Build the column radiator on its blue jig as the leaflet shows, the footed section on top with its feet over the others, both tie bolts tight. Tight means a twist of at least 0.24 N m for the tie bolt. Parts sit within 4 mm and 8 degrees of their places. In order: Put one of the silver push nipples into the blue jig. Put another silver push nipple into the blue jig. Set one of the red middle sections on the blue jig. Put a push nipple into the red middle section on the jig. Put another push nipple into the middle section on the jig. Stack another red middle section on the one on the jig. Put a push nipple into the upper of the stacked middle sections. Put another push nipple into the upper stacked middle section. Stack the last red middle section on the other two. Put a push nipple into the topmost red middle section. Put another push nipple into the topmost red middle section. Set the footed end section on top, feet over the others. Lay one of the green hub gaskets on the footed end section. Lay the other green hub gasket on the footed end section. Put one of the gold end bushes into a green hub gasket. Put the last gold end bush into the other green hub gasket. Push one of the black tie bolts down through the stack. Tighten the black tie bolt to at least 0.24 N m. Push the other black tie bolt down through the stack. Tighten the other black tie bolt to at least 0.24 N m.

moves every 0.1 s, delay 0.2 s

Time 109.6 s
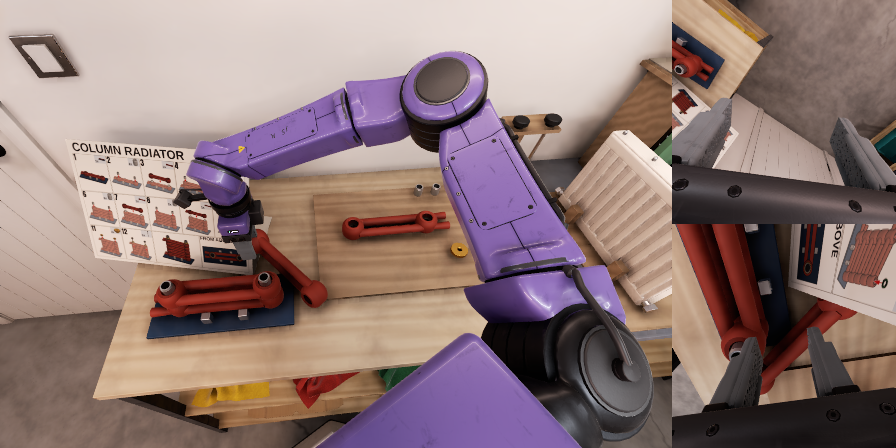C551 R449636337501600501489499599044e527551333 L363561267500600500416500446094e429503215 E467552

hold
hold
hold
hold
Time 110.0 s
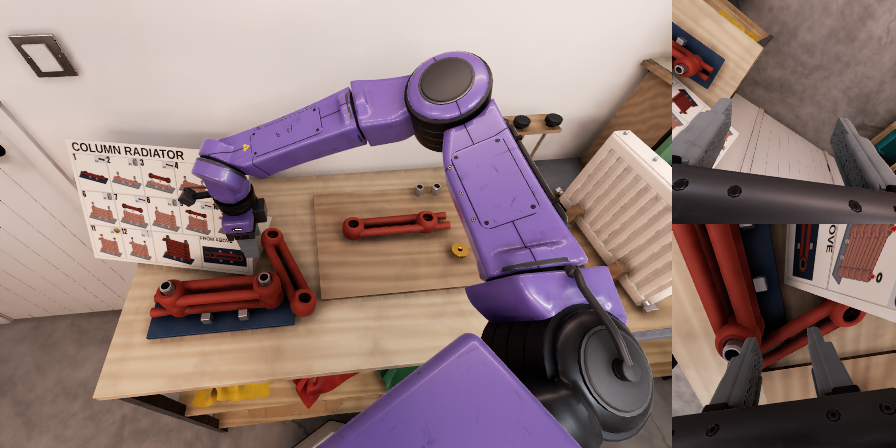C552 R455637342500600501489499599044e532551333 L363561267500600500416500446094e428503214 E467552

hold
R502501501500492500523
R506503503500482500500
R509505503500471500500
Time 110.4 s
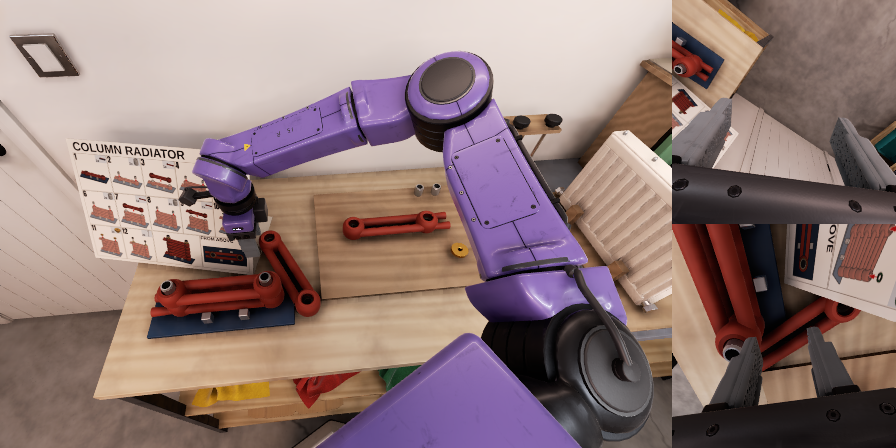C551 R456637342501600501488499599058e533551334 L364561267500600500416500446094e430503215 E467552

R509507503500464500500
R509508502500460500500
R509508503500459500500
R510508503500459500500
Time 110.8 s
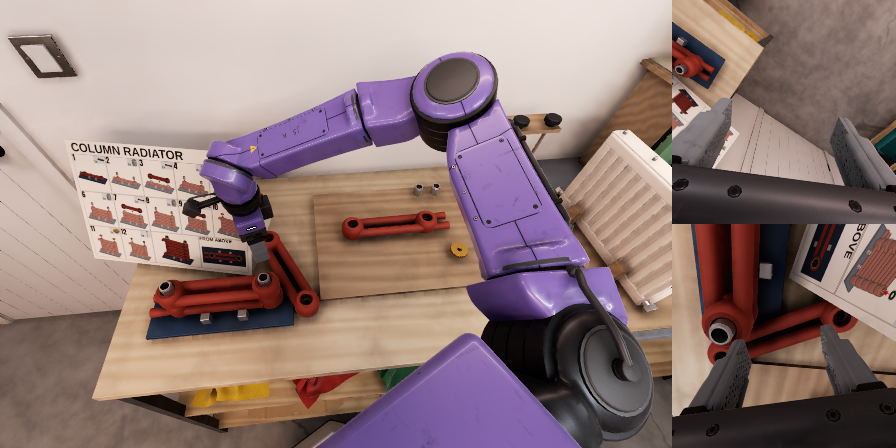C551 R458639343500600501451499587067e535552335 L363561267500600500416500446094e429503215 E467552

R510508503500459500500
R510509503500459500500
R509509503500459499500
R508509502500458499500
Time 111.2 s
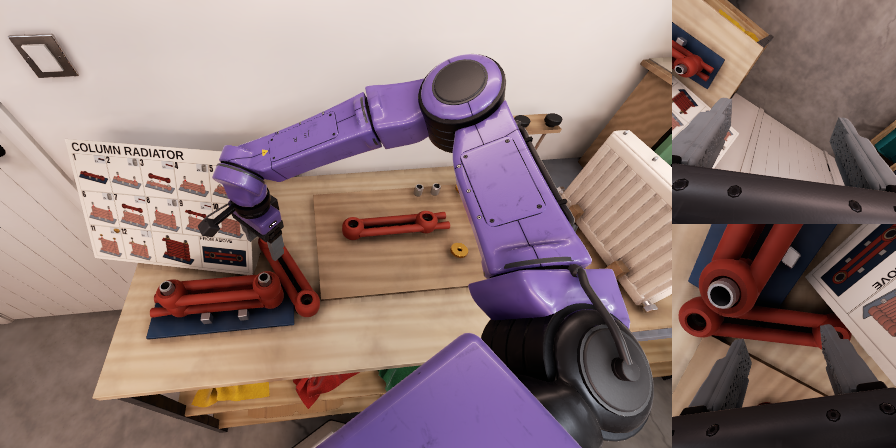C551 R461642344499600501415499553067e538553335 L363561267500600500416500446094e429503214 E467552

R508509502500458499500
R508509502499458500500
R508509502499459500500
R508510502500459500500
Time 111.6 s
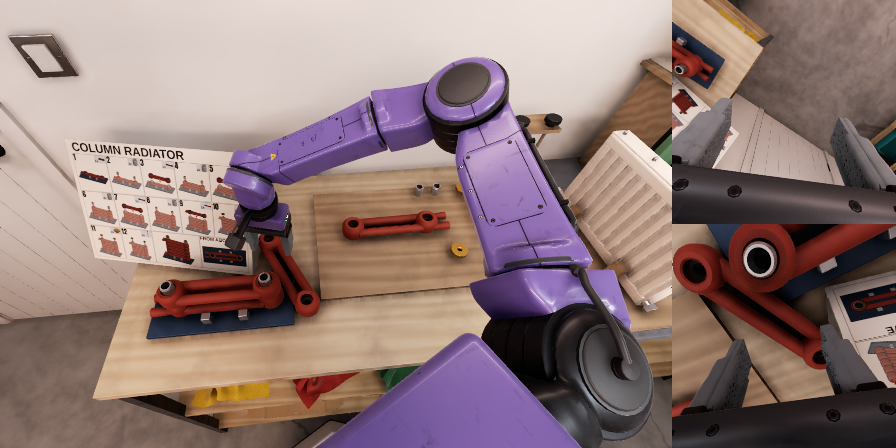C551 R464645345500600501400500506067e540554336 L364561267500600500416500446094e429503215 E467552

R507510502500460500500
R506509502500465500500
R504506502500473499500
R502504501500484499500
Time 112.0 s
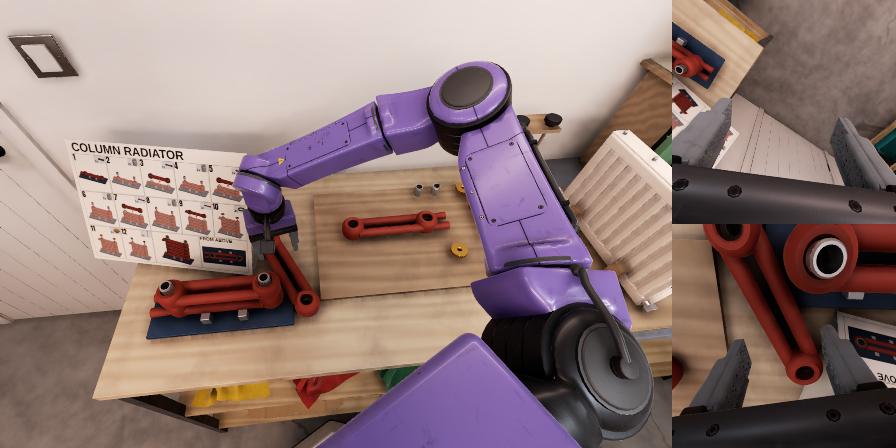C551 R467648346499600500409499459067e541555336 L363561267500600500416500446094e429503214 E467552

hold
hold
hold
R501510500
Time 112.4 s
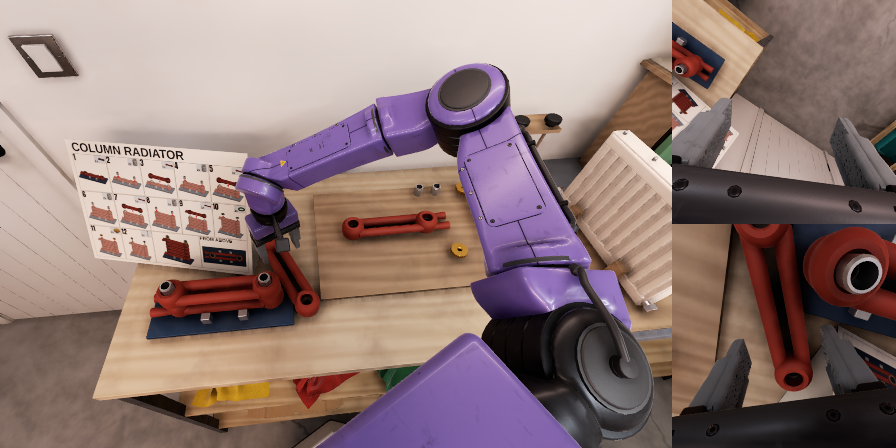C551 R467650346500600500416500446067e541555336 L363561267500600500416500446094e429503214 E467552

R501520500
R501531500
R500534501
R501533500
R501529500
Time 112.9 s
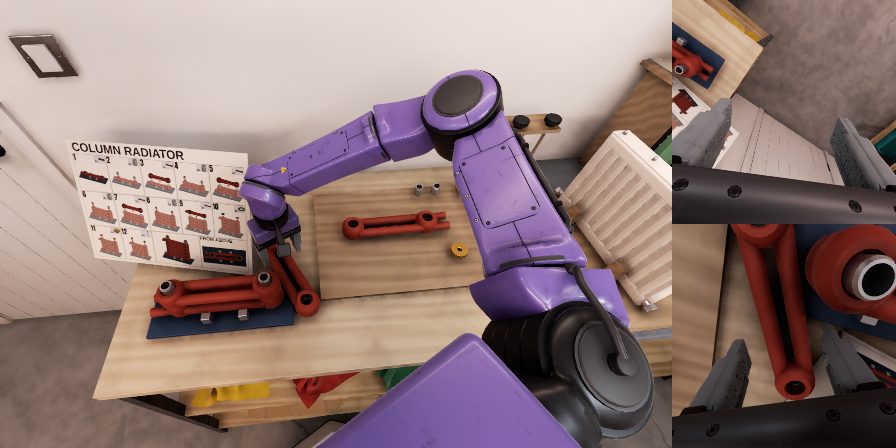C551 R467656346500600500415500447067e539560337 L363561267500600500416500446094e429503215 E467552

R501525500501500501500
R500522500
R500514500
hold
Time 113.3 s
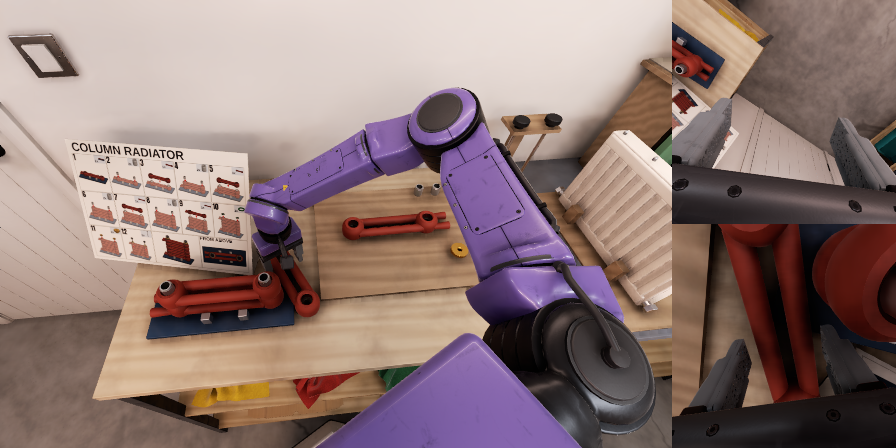C551 R468667346500600500415500447067e537565338 L363561267500600500416500446094e429503214 E467552

R500501500
R500500500500500500477
hold
hold
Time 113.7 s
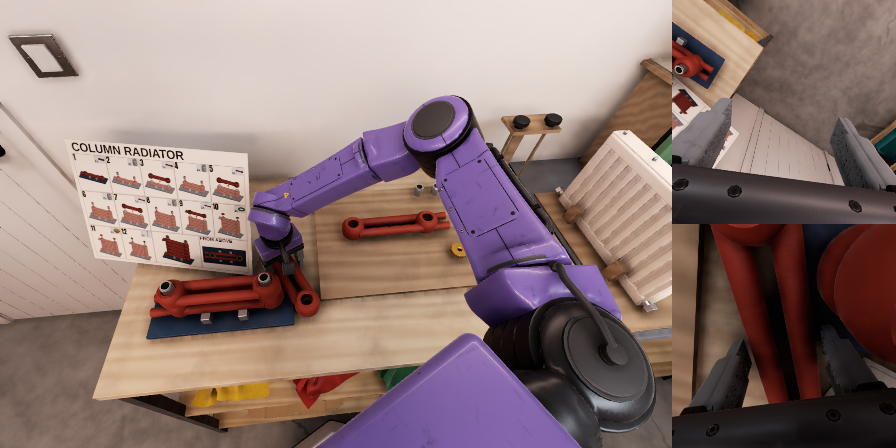C551 R468669346500600500415500447067e536566338 L363561267500600500416500446094e429503214 E467552

hold
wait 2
R502488501
R505476503
R510460507
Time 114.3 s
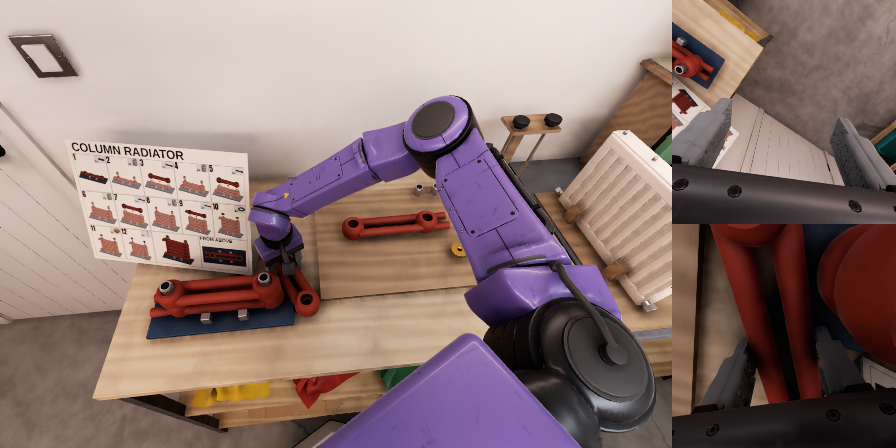C551 R468669346500600500415500447056e536566338 L363561267500600500416500446094e429503214 E467552

R515449507
R516440506
R513435502500501500500
R505441497500503500500
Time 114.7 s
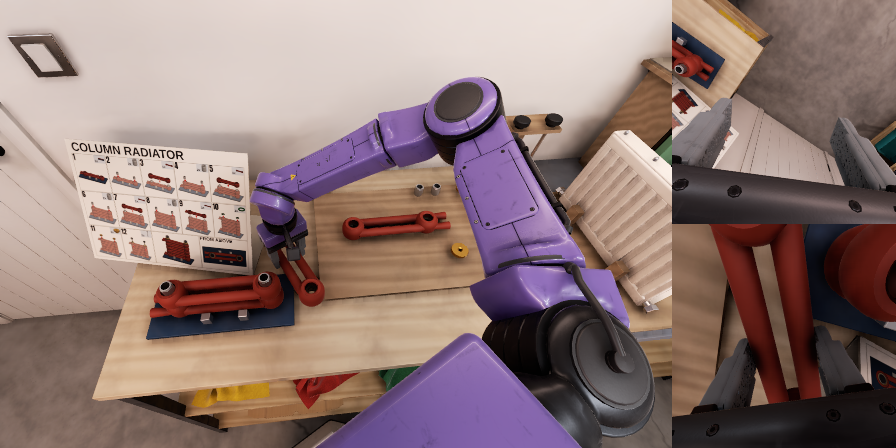C551 R472654348499600501415500447056e545557337 L363561267500600500416500446094e429503214 E467552

R498451493500506500500
R493468492500511499500
R492481492499516499500
R490490492499521500500
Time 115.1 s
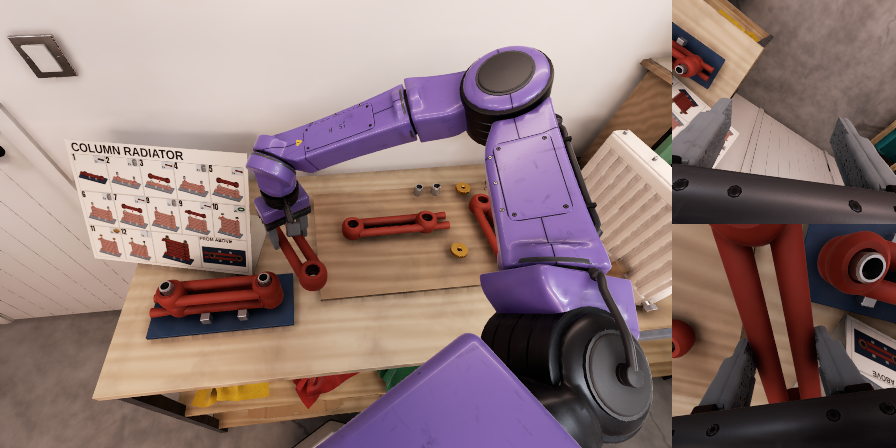C551 R473637347499600501412500452056e549549335 L363561267500600500416500446094e429503214 E467552

R489493492500524500500
R486494490500526500500
R485496489500527500500
R482496487500528500500
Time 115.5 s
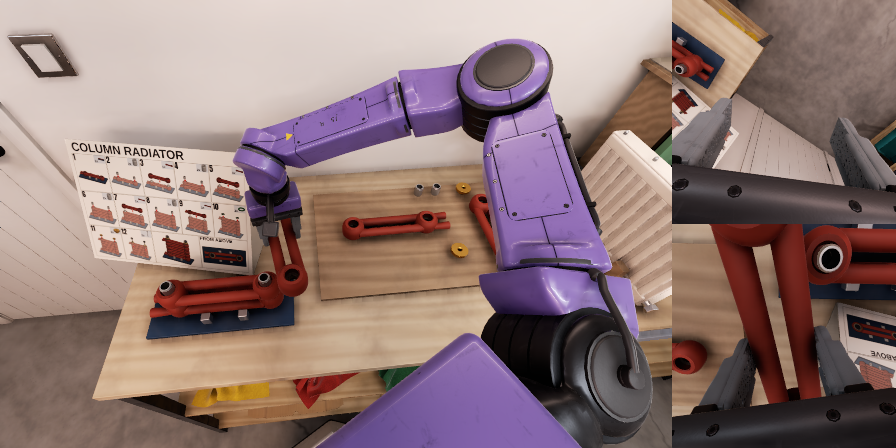C551 R469635344500600500402500478056e546548334 L363561267500600500416500446094e429503214 E467552

R482497487500528500500
R481497487500528500500
R482498487500529501500
R481497487500529501500
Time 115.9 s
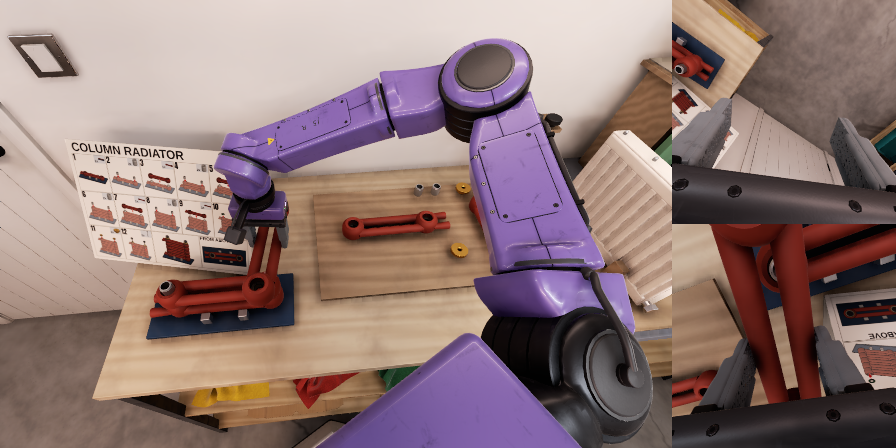C551 R463634341501600501401500513056e540548334 L364561267500600500416500446094e429503214 E467552

R480497486500529501500
R479497485500529500500e478498495
R479498484500529500500e478499495
R479498485500529500500e480500495
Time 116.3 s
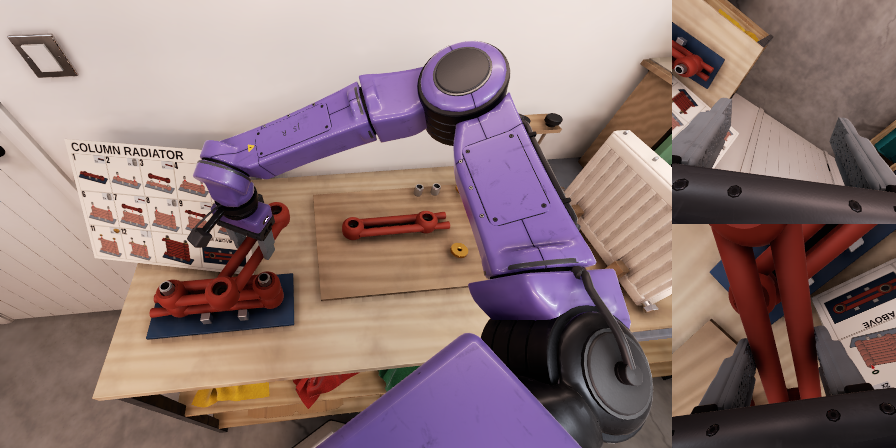C551 R456634336500600501412500547056e534548333 L363561267500600500416500446094e429503214 E467552

R481498486500528501500e482501495
R482498487500528501500
R483498487500528501500
R483498487500529501500
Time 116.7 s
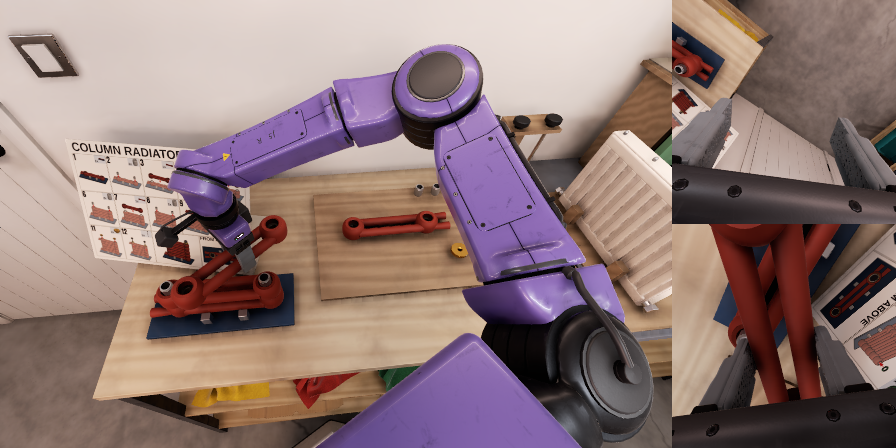C551 R449634331501600501434500575056e527548331 L364561267500600500416500446094e429503214 E467552

R483499487500529500500
R484499488500529500500
R485499489500528500500
R488499491500524501500
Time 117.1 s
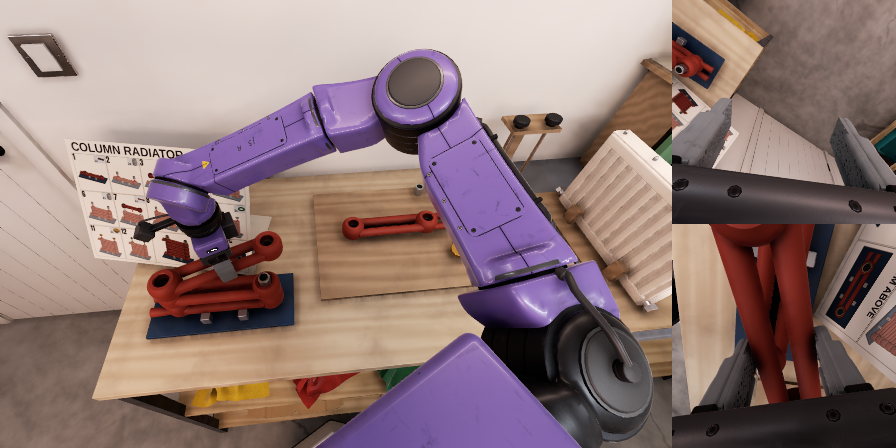C551 R443634327501600500464500593056e521549329 L364561267500600500416500446094e429503214 E467552

R492499492500519501500
R496498495500511501500
hold
hold
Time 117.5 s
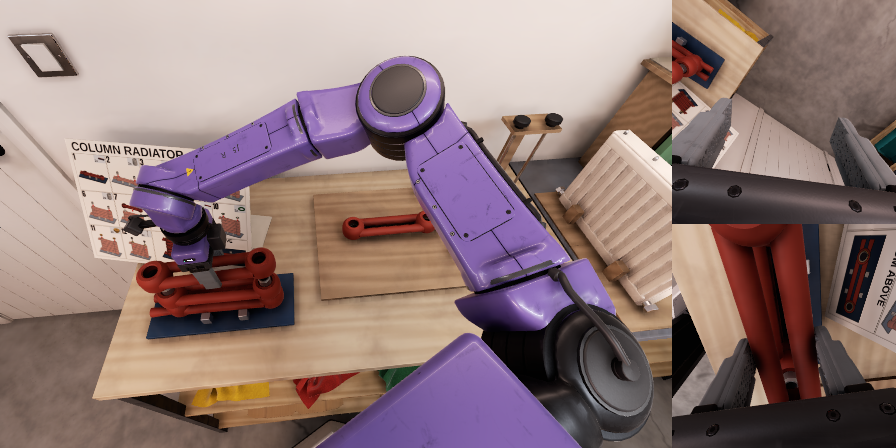C551 R439635324501600500489500599056e517550328 L364561267500600500416500446094e429503214 E467552

hold
R500506499
R500513499
R501519499
R500517500
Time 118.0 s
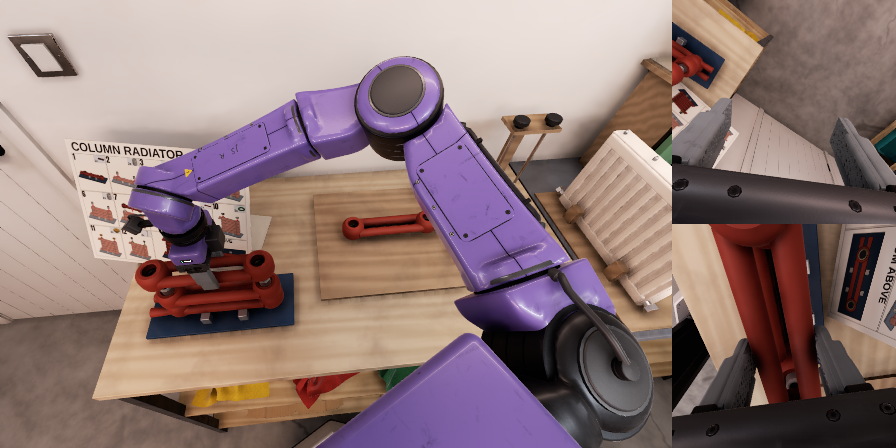C551 R439636324501600500490500599056e517551328 L364561267500600500416500446094e429503214 E467552

R501516500
R500513499500500501500
R501509499
hold
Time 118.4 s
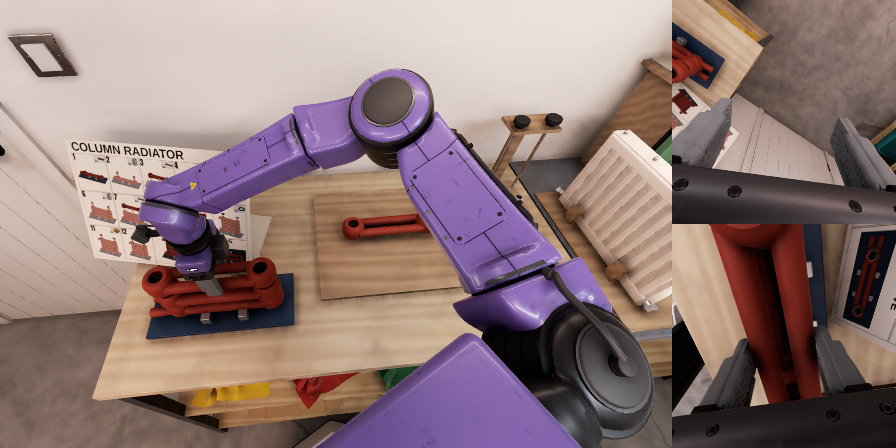C551 R439642324501600500490500599056e516555329 L364561267500600500416500446094e429503214 E467552

hold
hold
R501501499500500500514
R500500499500500500511
R500499500
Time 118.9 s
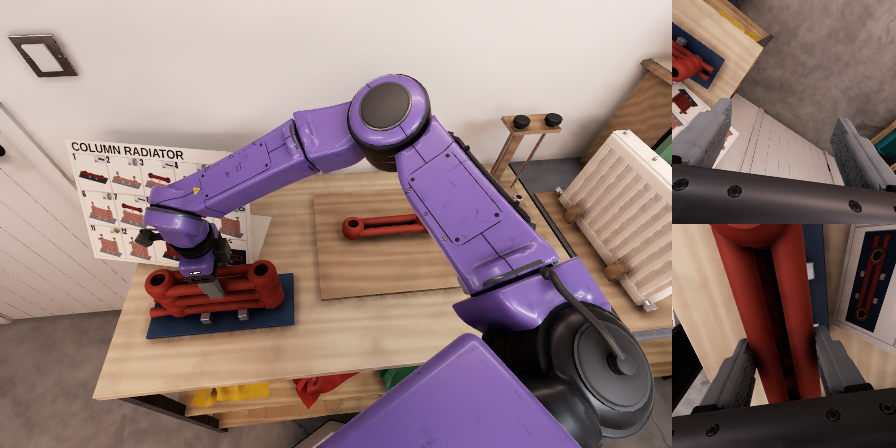C551 R439644324500600500490500599056e516555329 L363561267500600500416500446094e429503214 E467552

hold
hold
hold
hold
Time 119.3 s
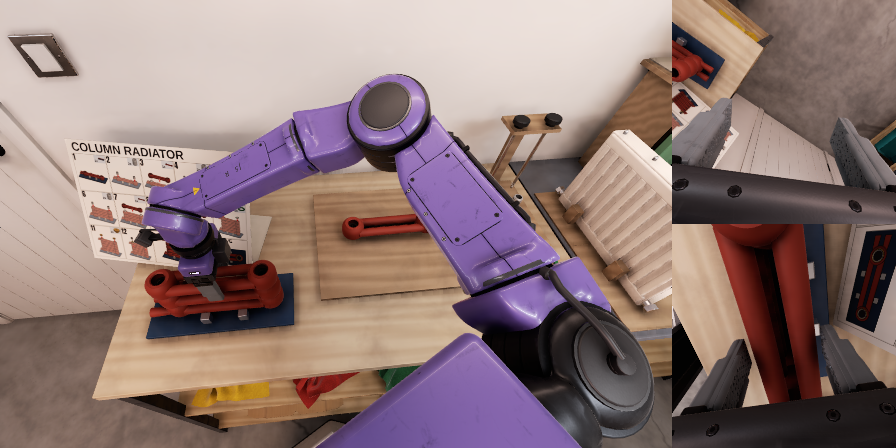C551 R439644324500600500490500599067e516555329 L363561267500600500416500446094e429503214 E467552

hold
R501486499
R501472499
R502465500497502502500
R505468500494504505473
R509476503491507508500
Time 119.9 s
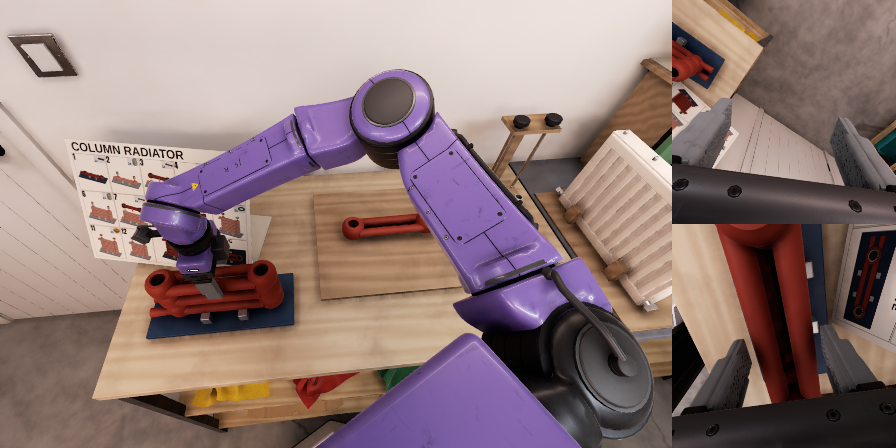C551 R439638324500600500490500599067e518551329 L364561267500600500416500446094e429503214 E467552

R513482506488508510500
R520489512486509513500
R525494518485510516500
R529499523486512518500
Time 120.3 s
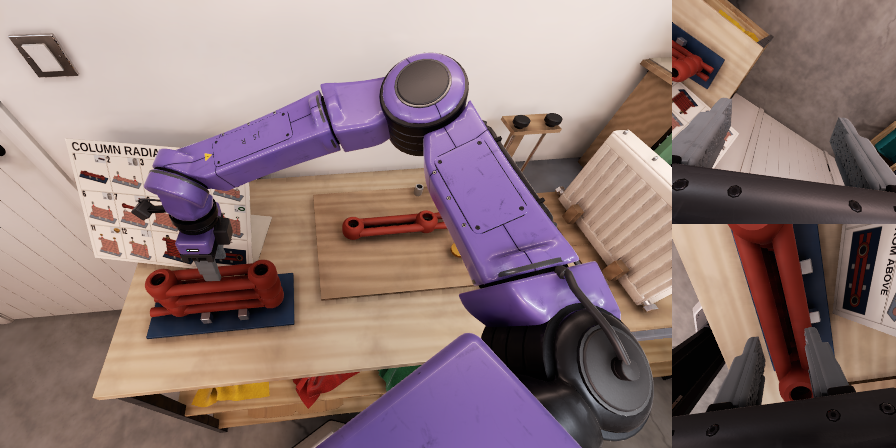C551 R442630326490599490497510599040e530552334 L363561267500600500416500446094e429503215 E467552

R529502525486512519500
R527505526487512519500
R522506527488512520500
R517509528489512521500
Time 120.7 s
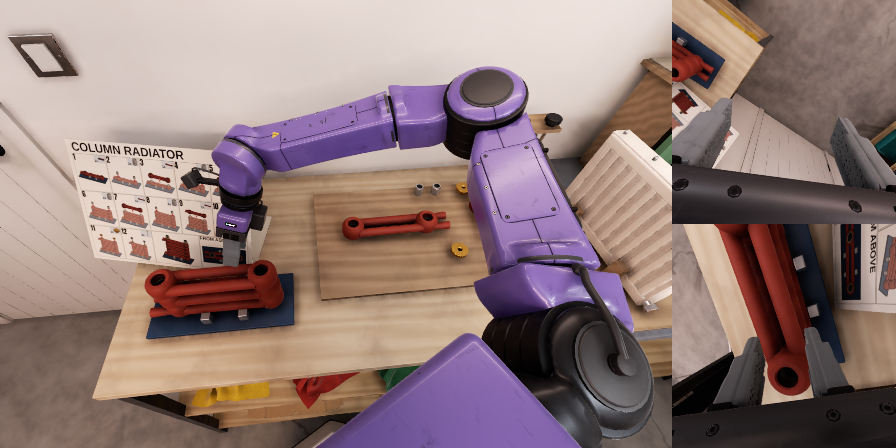C551 R451629333467591477506527596040e553560337 L363561267500600500416500446094e429503214 E467552

R512510531490512522500
R507513533492512522500
R503514535494512523500
R498517537495512523500
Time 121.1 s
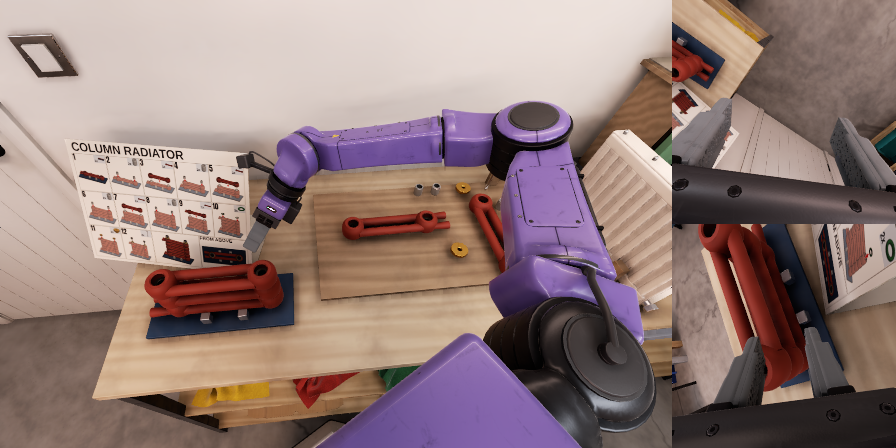C551 R457632343442576472511541590040e569571336 L363561267500600500416500446094e429503214 E467552

R495518537496512523500
R493517533498510520500
R494513526499508516500
R495508516500505510500
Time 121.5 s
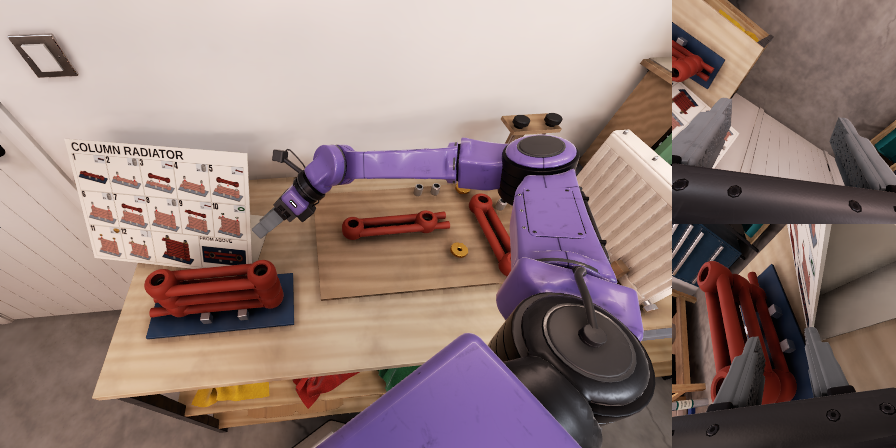C551 R457638355420556478511550586040e573583333 L363561267500600500416500446094e429503214 E467552

hold
hold
hold
hold
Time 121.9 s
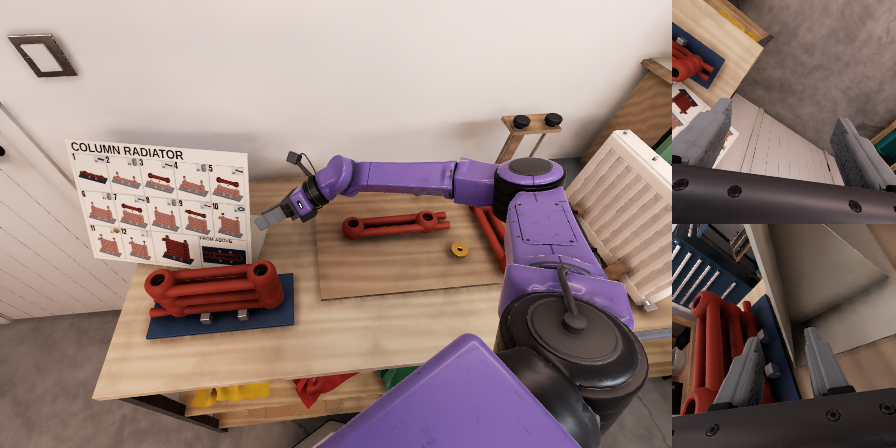C551 R456641361413547482510551585040e573588332 L363561267500600500416500446094e429503214 E467552

hold
hold
R492504498500500500490
R483508496
R475513494
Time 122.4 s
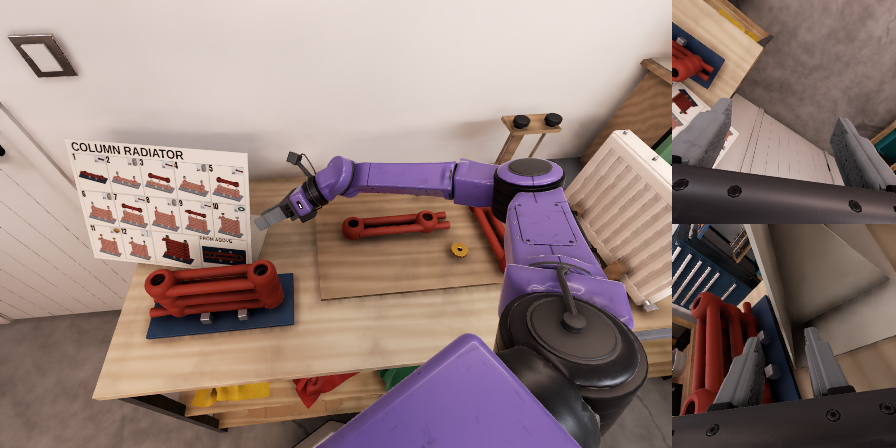C551 R456641361413547483510551585037e573588333 L363561267500600500416500446094e429503214 E467552

R473515494
R474515494
R478513495
R486508497
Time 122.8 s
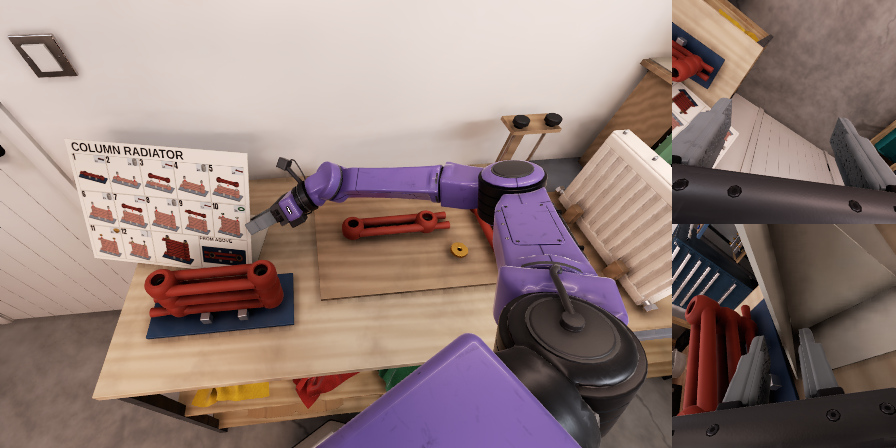C551 R448645359413547482510551585030e565591334 L364561267500600500416500446094e429503214 E467552

hold
hold
R500500499500501500470
hold
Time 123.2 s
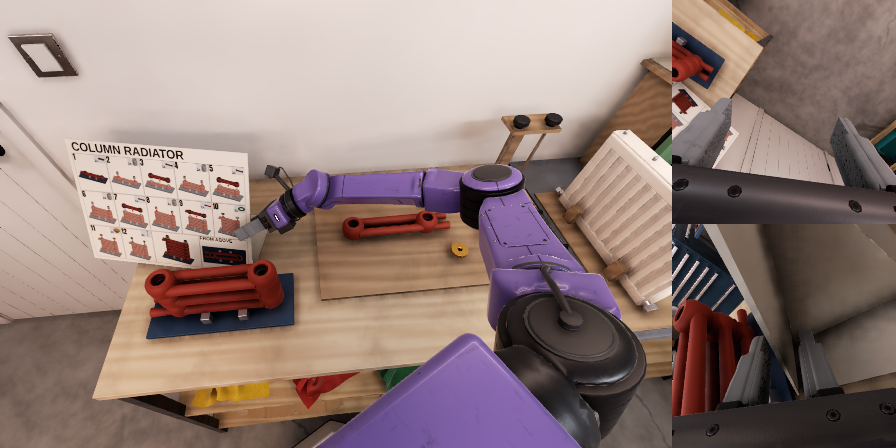C551 R443648358413547483510551585030e562593335 L363561267500600500416500446094e429503214 E467552

hold
hold
hold
hold
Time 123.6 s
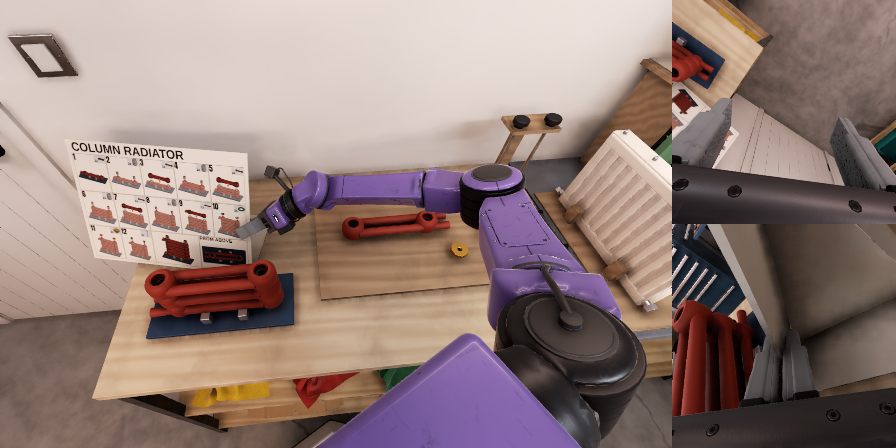C551 R443648358413547483511551585007e562593335 L363561267500600500416500446094e429503214 E467552

R507499506500498500500
R514499512500497500500
R522499519500495500500
R525499521500495500500
R526499522500495500500
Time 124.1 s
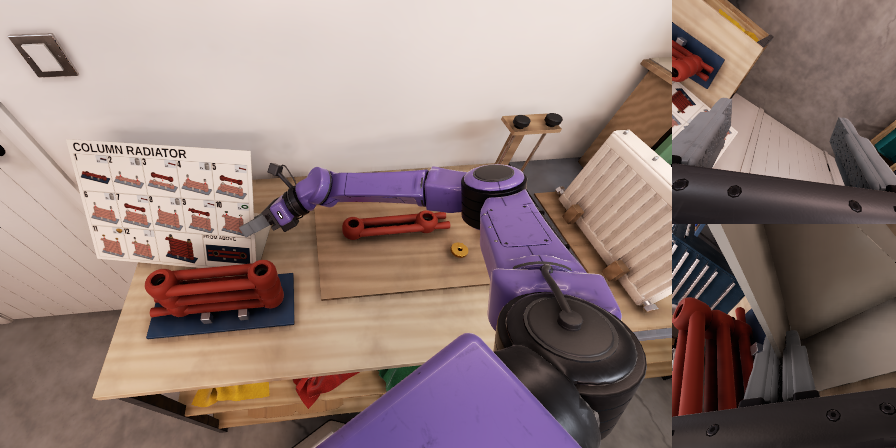C551 R446648361414547480508551586007e563593334 L364561267500600500416500446094e429503214 E467552

R526499522500495500500
R526499522500495500500
R526499522500495500500
R526499522500495500500
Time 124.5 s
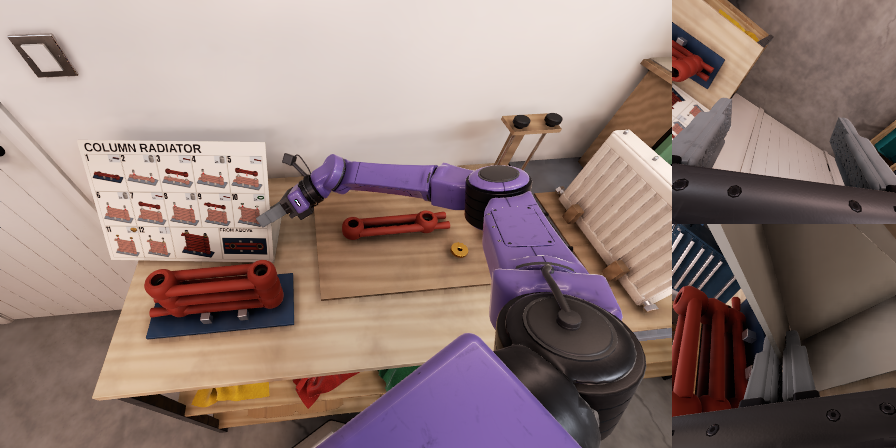C551 R455648369416547474503551586007e564593334 L363561267500600500416500446094e429503214 E467552

R526500522500495500500
R526500522500495500500
R526500522500495500500
R523499519500496500500
